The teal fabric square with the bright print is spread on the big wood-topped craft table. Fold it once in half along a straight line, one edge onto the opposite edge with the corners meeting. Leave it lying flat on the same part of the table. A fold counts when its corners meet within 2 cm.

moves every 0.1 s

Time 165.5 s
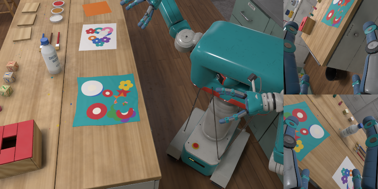C547 R491614465424557470465503594126t500427623i572500623m500572623r428500623e519617544 L568654379409537519524511596126t500573623i573500623m500427623r427500623e633701348

R500499501 L500499501
R499499500
R496500497498499498500
R489502492496498496500 L501498500
R480505487494498493500
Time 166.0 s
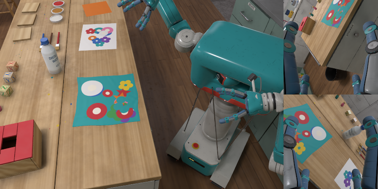C547 R487615463427559466463508593126t500427623i572500623m500572623r428500623e516618543 L568654379409537519524510596126t500573623i573500623m500427623r427500623e633701348

R472510481493498490500
R466515474492497488500e467515484
R462521467491496487500e461520479
R459528460492497485500e460521474
R460535454493497485500e461522469
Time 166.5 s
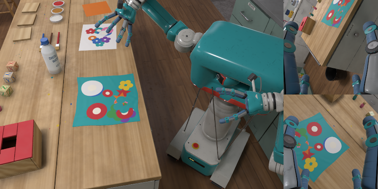C547 R468627445445569453464530588126t500427623i572500623m500572623r428500623e498627534 L568654379409538519524510596126t500573623i573500623m500427623r427500623e633701348

R463544449494497486500
R469549446496498487500e467525463
R475554445498498488500e470526459
R483555445499498490500e476522459
R489556449501498492500e481521460
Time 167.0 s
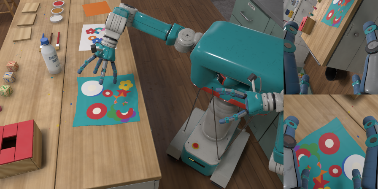C547 R454656416464578448469542585126t500427623i572500623m500572623r428500623e481640513 L568654379409538519524510596126t500573623i573500623m500427623r427500623e633701348

R496551455502497494500e486518464
R500545462502497496500e490516469
R502536470502498497500e493514473
R504525479e496509481
R503515488501499500500
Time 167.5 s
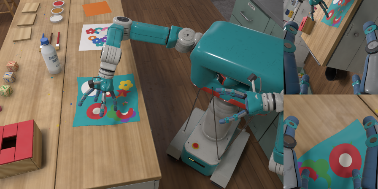C547 R454677399471582450468541586126t500427623i572500623m500572623r428500623e475648496 L568654379409538519524510596126t500573623i573500623m500427623r427500623e633701348

R502504496500499500500
hold
hold
R500498501
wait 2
R501497501
hold
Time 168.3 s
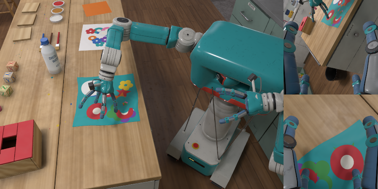C547 R454678398472582450467541585126t500427623i572500623m500572623r428500623e475649495 L568654379409538519524510596126t500573623i573500623m500427623r427500623e633701348

hold
hold
R500502501
R500513501
R500521500
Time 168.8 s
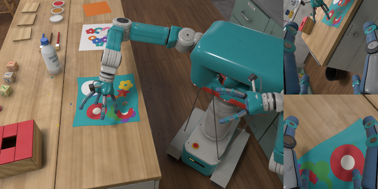C547 R454682398471582450467541585126t500427623i572500623m500572623r428500623e475649496 L568654379409538519524510596126t500573623i573500623m500427623r427500623e633701348

R500521500
R500517500
R500512500
R500509500
R501507501
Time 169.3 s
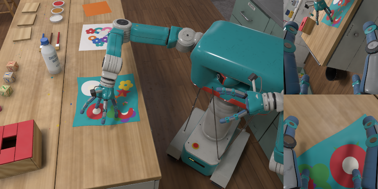C547 R454687398471582450467540585126t500427623i572500623m500573623r428500623e475652496 L569654379409537519524511596126t500573623i573500623m500427623r427500623e633701348

R502506500
R503505497
R505504493
R508502487
R510501483r498500499 L500499500
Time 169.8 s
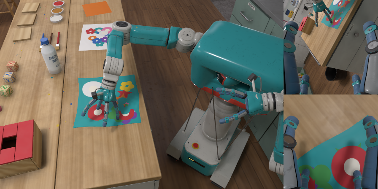C547 R456687394472582451467540586126t500427623i572500623m500576622r428500623e474652493 L568654379409538519524510596126t500573623i573500623m500427623r427500623e633701348

R510499481m500496502
R510497482m500495502
R508496485m500495502
R506496490r501500500
Rm500500501
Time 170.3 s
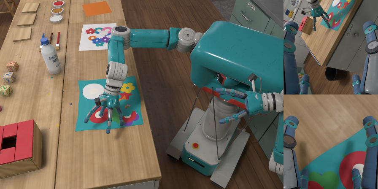C547 R460686386472582450467540585126t500427623i572500623m500571624r427500623e474654485 L568654379409538519524510596126t500573623i573500623m500427623r427500623e633701348

R501498499m500501500
hold
hold
R500497503
R497493510
R495492516
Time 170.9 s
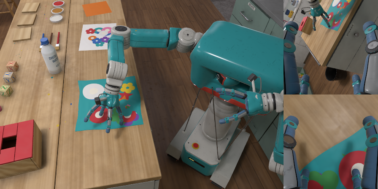C547 R459685388472582450467541585126t500427623i572500623m500572624r428500623e474653486 L568654379409538519524510596126t500573623i573500623m500427623r427500623e633701348

R496497516
R497502511
R498506505
R500507501
R500505499
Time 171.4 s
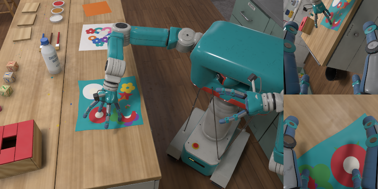C547 R457687393471582450467541585126t500427623i572500623m500573623r428500623e474653491 L568654379409538519524510596126t500573623i573500623m500427623r427500623e633701348

hold
hold
R500502501
hold
Rm500500499
hold
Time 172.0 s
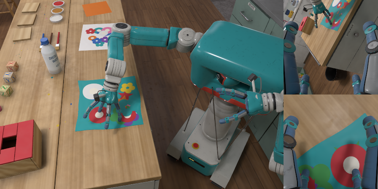C547 R457687393471582451467540586126t500427623i572500623m500572623r428500623e474653490 L568654379409538519524510596126t500573623i573500623m500427623r427500623e633701348

hold
R501502498500500500500
R502502494500500501500
R502502489r499500501
R502502485m500500501
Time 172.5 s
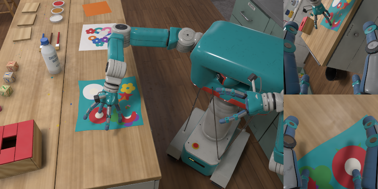C547 R458687390471582451467540586126t500427623i572500623m500573622r427500623e474654488 L568654379409538519524510596126t500573623i573500623m500427623r427500623e633701348

R503502483
R503502484
R502502487r502500501
R501501491r503500501
R501494495
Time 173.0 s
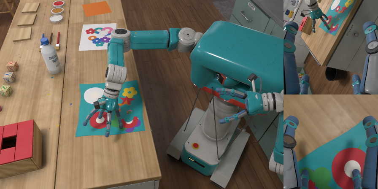C547 R459687383472582451467540586126t500427623i572500623m500573623r425500623e475655481 L568654379409538519524510596126t500573623i573500623m500427623r427500623e633701348

R500488498m500499500
R501488499r501500500
hold
Rr499500499
R500499501
hold
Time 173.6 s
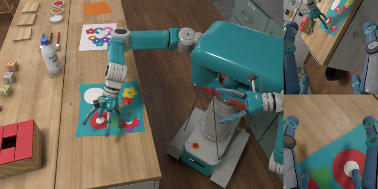C547 R459684382471582451467540586126t500427623i572500623m500572623r428500623e475654480 L568654379409538519524510596126t500573623i573500623m500427623r427500623e633701348

Le512494490
Le523487481
L501498501e528482478
Le528480480
Le528479482
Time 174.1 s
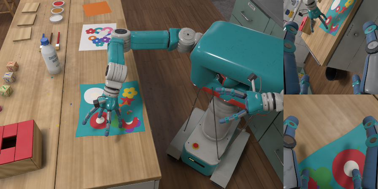C547 R459684383471582451467540586126t500427623i572500623m500572623r427500623e475654480 L568654379409538519524511596126t500573623i573500623m500427623r427500623e644693339

Le528477484
L500498501e527475486
Rt500505500i495500500m500495500r506500500 L498498501t500495500i495500500m500505500r505500500e522477489
R498498500t500512500i488500500m500488500r512500500 L491500500502498499500t500488500i488500500m500512500r512500500e506486495
R496498500500501500500t500512500m500488500r512500500 L482502500505497498500t500488500i488500500m500512500r512500500e488495501
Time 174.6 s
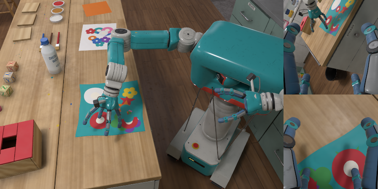C547 R458684383470582451467540586121t500433624i567500624m500567624r433500623e475654480 L567655379409538518523509597121t500567624i567500624m500433624r433500624e655682333

R493497500500502500500t500510500i490500500m500489500r511500500 L473502500506495497500t500490500i489500500m500511500r511500500
R492497500t500506500i490500500m500489500r511500500 L469503500507494496500t500494500i489500500m500511500r511500500
R491495499500501500500t500505500i489500500m500489500r512500500 L469504503508494496500t500495500i489500500m500511500r511500500
R492495499500502500500t500505500i489500500m500489500r511500500 L471506505509493496500t500495500i489500500m500511500r511500500
R491494499500502499500t500506500i489500500m500489500r511500500 L472507506509493496500t500494500i489500500m500511500r511500500
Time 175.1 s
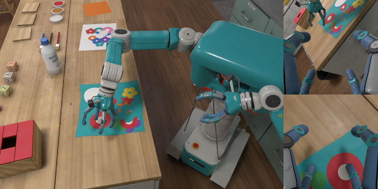C547 R454683382469582452470539587092t500445624i551500624m500550624r450500623e475654478 L551658379410542514513494599092t500555624i550500623m500450623r450500623e641681336

R490493500500502499500t500507500i489500500m500489500r512500500 L471507507509493496500t500493500i496500500m500504500r504500500
R490493500500502500500t500508500i489500500m500489500r512500500 L470506506509493495500t500492500i495500500m500505500r505500500
R491493500501502500500t500509500i490500500m500495500r505500500 L469504505509493495500t500492500
R491494499501502500500t500509500i495500500m500495500r505500500 L468505504509492496500t500496500i487500498m500513498r513500498
R491494499500502500500t500510500i496500500m500496500 L468505505509492496500t500500499i499500500m500501500r501500500
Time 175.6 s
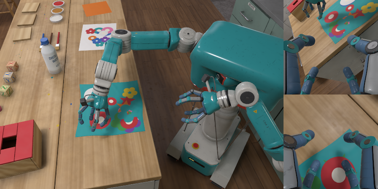C547 R449680382469583454473539588068t500457624i537500624m500538624r462500623e475653476 L534662382413548510498477597073t500544624i541500623m500459623r459500623e626681343

R491494500500502500500t500504499i492500498m500491498r509500498 L468506505509493495500t500494499i493500499m500507499r507500499
R491494500500502500500t500513496i478500493m500477493r522500493 L469506506509493495500t500498500i505500501m500495501r495500501
R490496499500502500500t500505499i494500499m500494499r506500499 L469507506509493496500i504500500m500496500r496500500
R490498499500502500500t500501500i506500501m500506501r494500501 L469508506509493496500
R491499500500502500500t500497502i512500503m500512503r488500503 L469511506509493496500
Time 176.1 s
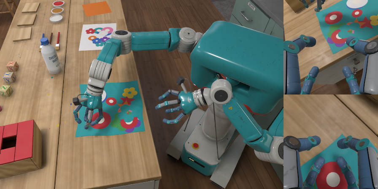C547 R443679381467583455477539589045t500468622i526500622m500526621r474500621e476652473 L517667385416554507483462591071t500542623i542500623m500458623r458500623e613679352

R491499500500502500500 L469512507509493496500
R490501499500502500500 L469513507509493496500
R491502499500502500500 L469513508509493495500
R491503500500502500500 L470514508509492495500e482493521
R491504500500502500500 L472515508508493496500
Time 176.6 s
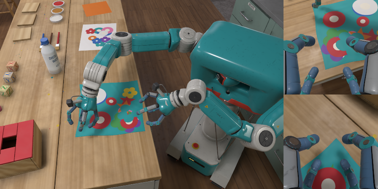C547 R438680381466583457480539590055t500466623i534500623m500534623r466500623e476653471 L500675388421560506467450580072t500543623i543500623m500457623r457500623e602677364

R493505499 L477513506507494497500
R495503500500501500500 L483510505505496498500e491493512
R498501501 L491504503502498499500e496493504
hold
hold
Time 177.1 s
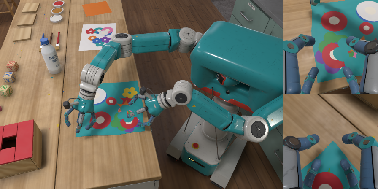C547 R435682380465584457482539590055t500466623i534500623m500534623r466500623e476654470 L492680390423563505460445574072t500543623i543500623m500457623r457500623e597674369

hold
hold
hold
L501498501
L501497501
hold
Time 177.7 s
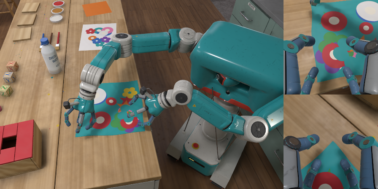C547 R435682380465584457482539590055t500466623i534500623m500534623r466500623e476654470 L492679390422563505461445574072t500543623i543500623m500457623r457500623e597674369

hold
hold
R501504501 L499505502
R501514502500501499500 L497514505501500500500
R501521503 L495519506
R502520503 L495517506
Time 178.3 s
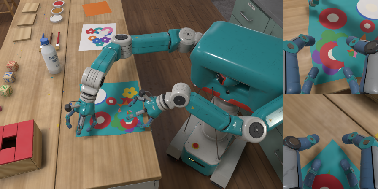C547 R435688381466584458483539591056t500466623i534500623m500534623r466500623e476656471 L491685391423563506460445573072t500543623i543500623m500457623r457500623e597677370

R502514502 L497513505
R501509501 L497509503500499500500
R501507500501500500500 L499505502
R501506501m500502501r499500501 L499502501
R501504501m500503501 L499500500
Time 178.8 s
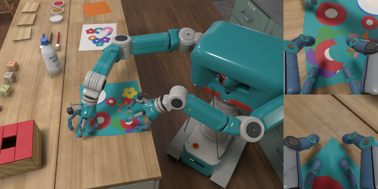C547 R436691381465584458483539591053t500466623i534500623m500532622r468500622e476658472 L490690393422563505460445573072t500543623i543500623m500457623r457500623e597679372

Rm500504502r497500502
Rm500505502r496500502 L499499501
Rm500506502r495500502
Rm500507502r494500502
hold
Rm500508502r493500502
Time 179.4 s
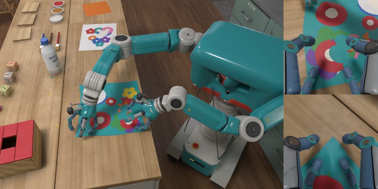C547 R436691381466584458483539591053t500466623i534500623m500532623r468500623e476658472 L489690393422563505460445573072t500543623i543500623m500457623r457500623e597679373

Rr493500501 L500500500
Rm500509501r492500501 L499502500
L498503501
Rm500510501r491500501
Rm500510502 L499501501
Rm500510502
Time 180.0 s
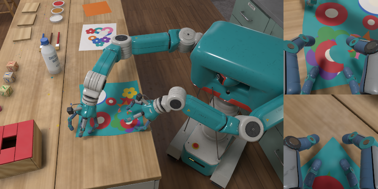C547 R436691381465584458483539591055t500466623i534500623m500533623r466500623e476658472 L489691393422563505460445573070t500543623i543500623m500459623r457500623e597679373

Rm500510502r491500502
Rm500510502 Lm500497501
Rt500501500i499500500m500508502r493500502 Lt500499500i499500500m500500501r501500500
R501505502t500505500i495500500m500498501r503500501 Lt500495500i495500500m500504501r505500500
R502506503t500505500m500496500r504500500 L500502501m500505500
R503506503t500505500i495500500m500495500r505500500 Lt500495500i495500500m500505500r505500500
R503505503t500505500i495500500m500495500r505500500 L501501501t500495500i495500500m500505500r505500500
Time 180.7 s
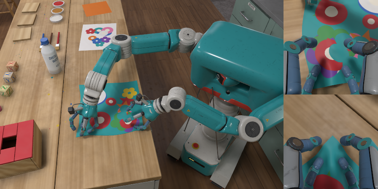C547 R437692382466584458483539591043t500471623i530500623m500528622r472500623e475658473 L489691393423563505460445573059t500537623i538500623m500465623r462500623e597679373

R504504503t500505500i495500500m500496501r504500501 L501501501t500495500i495500500m500505500r505500500
R504504503t500505500i495500500m500497501r503500501 L501501501t500494500i495500500m500505500r505500500
R503503502t500505500i495500500m500497501r503500501 L501501501t500494500i495500500m500505500r505500500
R503503502t500505500i495500500m500497501r503500501 Lt500494500i495500500m500505500r505500500
R503503503t500505500i495500500m500497501r503500501 L500501501t500494500i495500500m500504500r505500500
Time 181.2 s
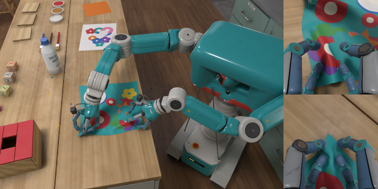C547 R439693383466584458483538591027t500479623i523500623m500519622r481500622e475658474 L489692394423563505460445573043t500529623i531500623m500472623r470500623e597680373

R503502503t500505500i495500500m500497501r503500501 Lt500494500i495500500m500504500r504500500
R503503502t500505500i495500500m500497501r503500501 L501500502t500494500i495500500m500504500r504500500
R504503502t500505500i495500500m500497501r503500501 L502500501t500494500i495500500m500504500r504500500
R504503502t500505500i495500500m500497501r503500501 L501500501t500494500i495500500m500504500r504500500
R503503502t500505500i495500500m500497501r503500501 L501500501t500494500i495500500m500504500r504500500
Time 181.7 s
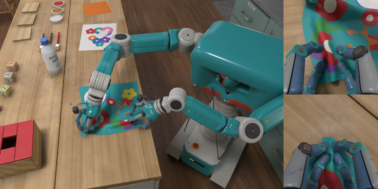C547 R440693384465584458483538591013t500486623i516500623m500512622r488500622e475658476 L490693394423563505460445573028t500519623i524500623m500478623r476500623e597681373

R503503502t500505500i495500500m500497501r503500501 L501500502t500494500i495500500m500504500r504500500
R503503502t500505500i495500500m500496501r504500501 Lt500494500i495500500m500504500r504500500
R503502502t500505500i495500500m500496501r504500501 L501500501t500494500i495500500m500504500r504500500
R504503502t500506499i494500499m500496500r504500500 L501500502t500494500i495500500m500504500r504500500
R504504502t500506500i494500500m500494500r506500500 L501500501t500494500i495500500m500504500r504500500
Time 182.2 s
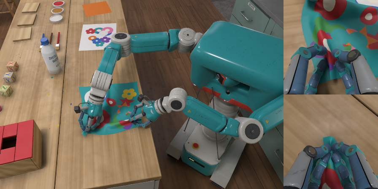C547 R442693384465584458483539591005t500491624i510500624m500509624r491500624e475658477 L490694395422563505460445573014t500510624i518500623m500483623r481500623e598682373

R504504502t500507499i494500499m500498499r505500500 L501500501t500494499i495500499m500505500r504500500
R503505502i493500499r502500499 L500500501t500494499i495500499m500505500r504500500
Rt500503497i491500500 L500500501t500495500i495500500m500505500r504500500
R502505502t500517490i480500488m500479488r521500487 L501500501t500496500i496500500m500505500r505500500
Rt500526481i467500472m500466475r534500474 L501500501t500495500i496500500m500505500r505500500
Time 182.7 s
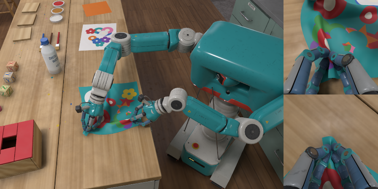C547 R443693384465583457483539590002t500493625i508500626m500509624r492500624e475658477 L491694395422563505460445573001t500503624i512500623m500489623r487500623e598683373

Rt500532474i460500458m500460463r541500462 L500501501t500495500i495500500m500505500r505500500
Rt500531475i461500460 L499501502i494500500m500506500r505500500
Ri461500462 L499501501i494500500m500508499r506500500
L499501501t500497498i493500499m500510500r506500499
R500503501 Li491500501m500505498r507500499
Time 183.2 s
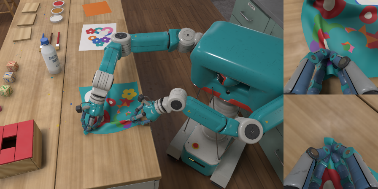C547 R443693385465584458483539591000t500494624i508500624m500508624r493500624e475658478 L490695395422563505460445573000t500504626i509500625m500491627r490500625e598683373

Li490500500m500504497r509500501
Li490500498r510500500
Lt500488494i482500491m500519493r515500492
Lt500478485i466500475m500535479r528500475
Lt500469475i455500459m500547463r539500459
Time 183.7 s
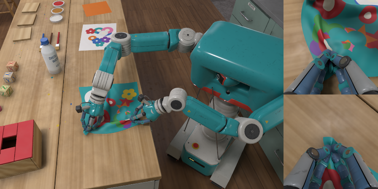C547 R443693385465584457483539590000t500494625i508500624m500508624r493500624e475658478 L490695395422563505460445573000t500504625i506500628m500491627r493500626e598683373

Lt500467472i453500455m500549457r540500457
L499501500i454500456r539500460
hold
hold
Lm500548456
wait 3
Rr539500462
R500502501 L500500500
R500499501 L500497500
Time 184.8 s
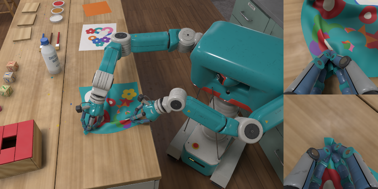C547 R443693385465584458483539591000t500495624i508500624m500508624r493500624e475658478 L490695396422563505460445573000t500504625i506500627m500492628r493500625e598683373

R500499500500500500500 L500499500
hold
hold
hold
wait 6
L500499501e501496496
